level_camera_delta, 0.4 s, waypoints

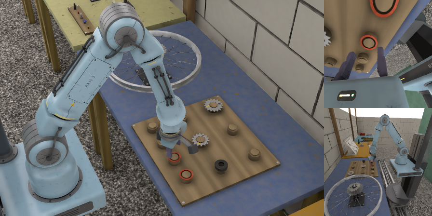R 20 1072 955, 0 100 0, -47 0 -88, 54. Base. Camera 1949, 0 67 74, 100 1 0

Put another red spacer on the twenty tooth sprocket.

R500533500500499500500 B500500500
